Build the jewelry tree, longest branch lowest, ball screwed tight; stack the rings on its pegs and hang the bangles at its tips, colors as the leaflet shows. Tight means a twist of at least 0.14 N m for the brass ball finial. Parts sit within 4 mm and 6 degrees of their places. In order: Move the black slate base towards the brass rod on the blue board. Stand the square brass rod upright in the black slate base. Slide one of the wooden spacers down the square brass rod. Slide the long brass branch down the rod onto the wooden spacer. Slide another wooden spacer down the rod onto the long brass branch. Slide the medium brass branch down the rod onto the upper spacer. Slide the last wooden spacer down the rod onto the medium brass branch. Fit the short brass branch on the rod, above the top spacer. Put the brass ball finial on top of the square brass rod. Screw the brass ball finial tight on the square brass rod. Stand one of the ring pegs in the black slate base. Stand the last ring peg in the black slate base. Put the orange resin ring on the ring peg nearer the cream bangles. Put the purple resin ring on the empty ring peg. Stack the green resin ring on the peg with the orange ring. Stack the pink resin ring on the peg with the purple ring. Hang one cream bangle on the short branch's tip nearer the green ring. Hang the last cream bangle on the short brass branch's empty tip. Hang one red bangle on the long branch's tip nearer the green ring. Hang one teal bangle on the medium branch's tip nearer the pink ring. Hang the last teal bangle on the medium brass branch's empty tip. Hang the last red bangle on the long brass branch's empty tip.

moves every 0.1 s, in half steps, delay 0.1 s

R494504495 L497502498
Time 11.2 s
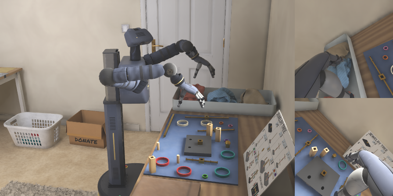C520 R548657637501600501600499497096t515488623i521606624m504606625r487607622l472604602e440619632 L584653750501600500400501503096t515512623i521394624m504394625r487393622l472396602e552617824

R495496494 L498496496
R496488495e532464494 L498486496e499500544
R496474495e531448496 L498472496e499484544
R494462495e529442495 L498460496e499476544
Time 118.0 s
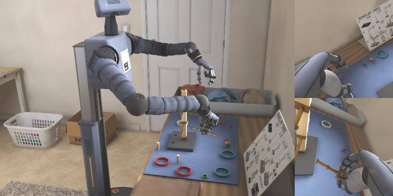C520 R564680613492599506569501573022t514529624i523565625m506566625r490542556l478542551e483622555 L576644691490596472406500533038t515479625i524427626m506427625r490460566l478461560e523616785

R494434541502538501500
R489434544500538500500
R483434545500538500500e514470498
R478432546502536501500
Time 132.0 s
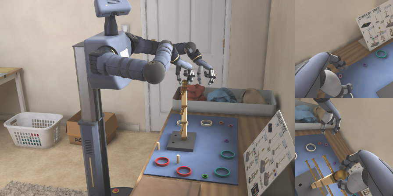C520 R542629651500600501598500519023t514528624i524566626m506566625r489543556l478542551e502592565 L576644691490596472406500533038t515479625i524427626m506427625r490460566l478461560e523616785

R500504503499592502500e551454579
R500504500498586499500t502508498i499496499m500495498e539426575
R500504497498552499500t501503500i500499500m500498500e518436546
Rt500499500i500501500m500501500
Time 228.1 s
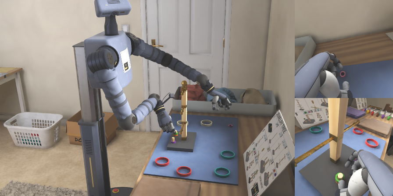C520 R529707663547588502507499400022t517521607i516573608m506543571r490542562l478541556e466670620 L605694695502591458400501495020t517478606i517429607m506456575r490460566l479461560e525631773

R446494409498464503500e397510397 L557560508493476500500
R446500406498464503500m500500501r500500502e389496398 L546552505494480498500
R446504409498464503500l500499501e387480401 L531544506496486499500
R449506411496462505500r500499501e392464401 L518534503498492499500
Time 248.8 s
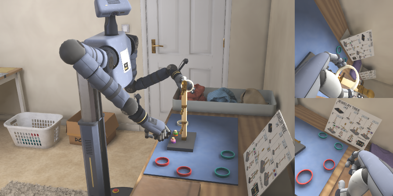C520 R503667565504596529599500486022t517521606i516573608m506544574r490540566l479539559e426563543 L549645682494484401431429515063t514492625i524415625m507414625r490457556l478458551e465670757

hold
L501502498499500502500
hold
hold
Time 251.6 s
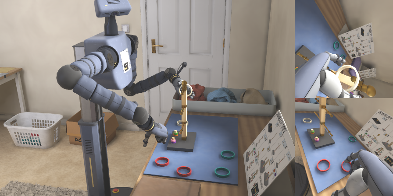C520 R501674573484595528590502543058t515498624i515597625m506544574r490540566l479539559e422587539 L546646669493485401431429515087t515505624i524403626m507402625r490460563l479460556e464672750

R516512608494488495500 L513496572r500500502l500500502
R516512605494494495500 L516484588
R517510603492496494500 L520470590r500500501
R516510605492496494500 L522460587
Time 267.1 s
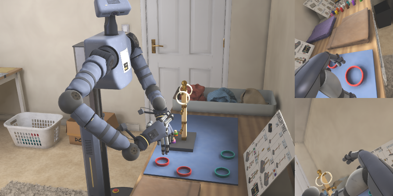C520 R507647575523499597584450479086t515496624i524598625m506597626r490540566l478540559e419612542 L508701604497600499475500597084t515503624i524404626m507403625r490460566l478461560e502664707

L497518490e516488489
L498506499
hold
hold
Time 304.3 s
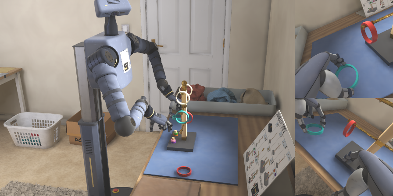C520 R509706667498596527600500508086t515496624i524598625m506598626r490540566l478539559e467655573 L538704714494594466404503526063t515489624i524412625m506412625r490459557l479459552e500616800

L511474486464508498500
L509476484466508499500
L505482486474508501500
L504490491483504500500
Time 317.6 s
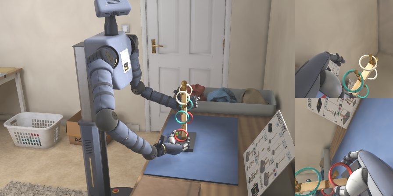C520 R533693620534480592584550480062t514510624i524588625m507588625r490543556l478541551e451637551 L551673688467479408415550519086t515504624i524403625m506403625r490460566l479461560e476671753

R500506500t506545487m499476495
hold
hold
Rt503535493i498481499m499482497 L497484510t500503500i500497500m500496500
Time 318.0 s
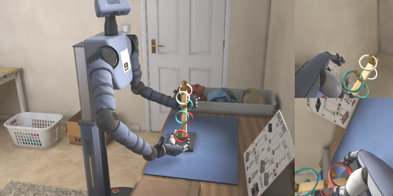C520 R533694620534480592584550480062t515510625i524588625m507588625r490543556l478541551e451638551 L551673688467479408415550519086t515504624i524403625m506403625r490460566l479461560e476671753

Rt500512499i499494500m500494499 L494464521t500508499i500492499m500491500
Rt499499500i500501500m500501500 L490448530
Rt499498500i500502500m501502500 L488438536
Rt500498500i500503500m501503500 L489440537e475486539
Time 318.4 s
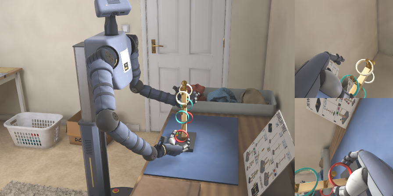C520 R533694620534480592584550480065t516508625i524588625m507588625r490543556l478541551e451638551 L549665692467480408416550519096t515511623i524395624m506395625r490460566l479461560e473669758

Rt500497500i500504500m500504500 L491448531e479486531
Rt500487499i500511500m500512500r500498504l500500503 L493458525e485488526
Ri500510500m499511500l500499503 L497470518
Rt500492500i500504500m499506500r500498507l501498506 L497486508
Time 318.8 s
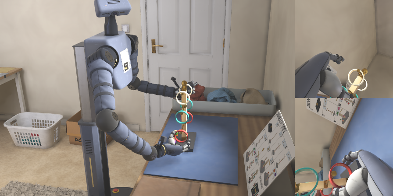C520 R533694620534480592584550480072t515505625i524593625m507592625r490543556l478541551e451638551 L547654698467480408416550520096t515512623i524394624m506394625r490460566l479461560e469666765

R500502497t500499500i500497500m499498500r500500504l500499504
R494504478m500496500r500500502l500500503
R487506455r500500502l500500502
R481506433r500500502 L500502500
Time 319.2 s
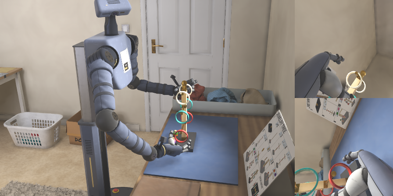C520 R533694618534480592584550480087t515496624i524597626m506598625r490541562l478540557e451637551 L547651700467479408415550519096t515512623i524394624m506394625r490460566l479461560e468666766

R476502422
R478496423r500500502l501500501
R482494434t500496500i500504500m500504500
R486494449t500492499i500509499m500509500r500499501
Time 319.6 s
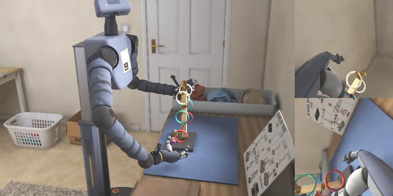C520 R528694602534480592584550480086t515496624i524597625m506597625r490541565l478539558e448631547 L547651700467479408415550519096t515512623i524394624m506394625r490460566l479461560e468666766

R491494463r500499501
R494498481
hold
hold
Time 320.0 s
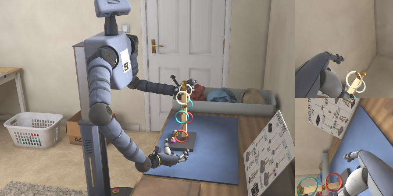C520 R526693593534480592584550480096t515488623i524606624m507606625r490540566l479539559e446628545 L547651700467479408415550519096t515512623i524394624m506394625r490460566l479461560e468666766

hold
hold
hold
hold
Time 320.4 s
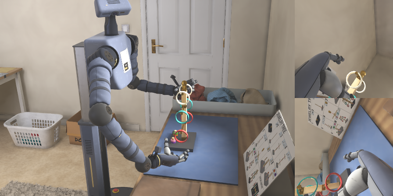C520 R526693594534480592584550480096t515488623i524606624m507606625r490540566l479539559e446628545 L547651700467479408415550519096t515512623i524394624m506394625r490460566l479461560e468666766

hold
hold
hold
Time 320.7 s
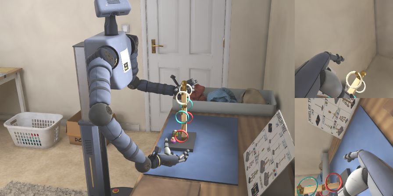C520 R526693593534480592584550480096t515488623i524606624m507606625r490540566l479539559e446628545 L547651700467479408415550519096t515512623i524394624m506394625r490460566l479461560e468666766

hold
hold
hold
hold
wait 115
done
